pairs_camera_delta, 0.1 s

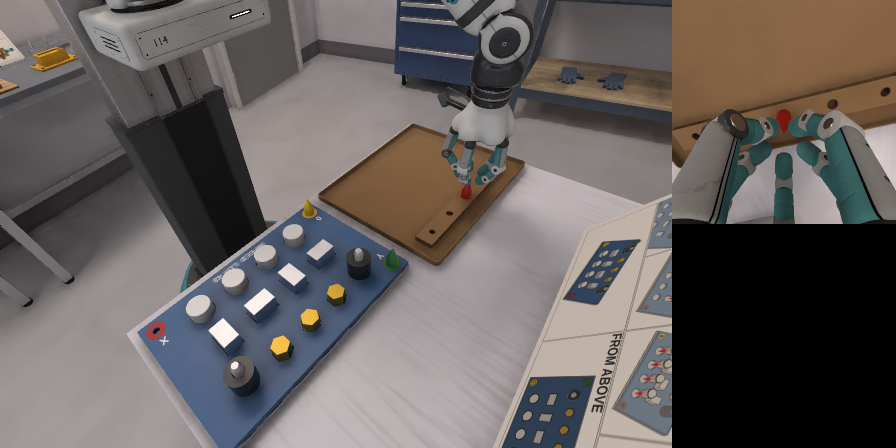R 270 -103 680, 9 70 71, 93 21 -32, 26, tips 0 -21 147, 20 -7 147, 12 17 146, -12 17 147, -20 -6 147. Camera 513, -8 -70 -71

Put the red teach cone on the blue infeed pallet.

position x=+0 y=+2 z=+2 grip=-1 index index_x=+0 index_y=+0 index_z=+0 middle middle_x=+0 middle_y=+0 middle_z=+0 ring ring_x=+0 ring_y=+0 ring_z=+0 little little_x=+0 little_y=+0 little_z=+0
